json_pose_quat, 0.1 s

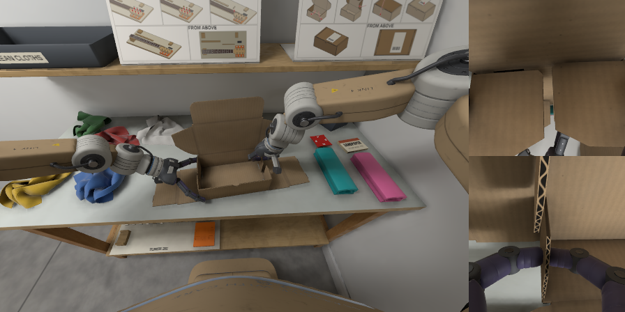R 484 -121 844, 36 11 -93, -12 99 7, 0, tips 0 -10 129, 0 5 130. L 416 97 830, 10 -76 -64, 99 10 3, 126, tips 0 82 140, 0 -78 143. Base. Head -3 49. Camera 105 -3 1309, 66 -3 -75, -5 -100 0
{"right": {"position": [0.484, -0.121, 0.844], "rotation": [0.187, -0.053, 0.980, 0.047], "gripper": 0.000, "thumb": [0.000, -0.010, 0.129], "index": [0.000, 0.005, 0.130]}, "left": {"position": [0.416, 0.097, 0.830], "rotation": [0.324, 0.614, 0.666, -0.273], "gripper": 0.126, "thumb": [0.000, 0.082, 0.140], "index": [0.000, -0.078, 0.143]}, "base": [0.000, 0.000, 0.000], "head": [-0.051, 0.852]}

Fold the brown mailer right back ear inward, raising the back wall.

{"right": {"position": [0.484, -0.120, 0.843], "rotation": [0.185, -0.054, 0.980, 0.048], "gripper": 0.002, "thumb": [0.000, -0.013, 0.129], "index": [0.000, 0.007, 0.130]}, "left": {"position": [0.416, 0.096, 0.828], "rotation": [0.321, 0.613, 0.667, -0.275], "thumb": [0.000, 0.068, 0.148], "index": [0.000, -0.060, 0.150]}}
